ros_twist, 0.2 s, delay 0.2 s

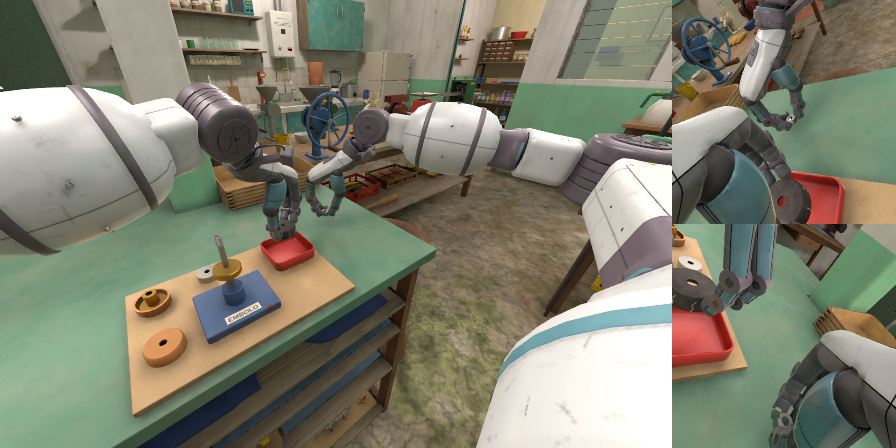R 674 -523 54, 0 0 -100, 87 50 0, 10, tips 21 41 153, 29 74 154, 6 70 155. L 633 -349 106, -1 1 -100, -46 89 1, 50, tips 21 -22 153, 29 -92 155, 5 -92 155. Base. Camera 237 -68 394, 56 -64 -52, -75 -66 0

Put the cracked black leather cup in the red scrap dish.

right_twist: {linear: {x: 0.000, y: 0.000, z: 0.000}, angular: {x: 0.00, y: 0.00, z: 0.00}}
right_gripper: {position: 0.000}
right_thumb: {thumb_x: 0.000, thumb_y: 0.000, thumb_z: 0.000}
right_index: {index_x: 0.000, index_y: 0.000, index_z: 0.000}
right_middle: {middle_x: 0.000, middle_y: 0.000, middle_z: 0.000}
left_twist: {linear: {x: -0.002, y: 0.004, z: -0.076}, angular: {x: 0.00, y: 0.00, z: 0.00}}
left_gripper: {position: 0.035}
left_thumb: {thumb_x: 0.000, thumb_y: 0.000, thumb_z: 0.000}
left_index: {index_x: 0.000, index_y: 0.000, index_z: 0.000}
left_middle: {middle_x: 0.000, middle_y: 0.000, middle_z: 0.000}
cmd_vel: {linear: {x: 0.000, y: 0.000}, angular: {z: 0.00}}
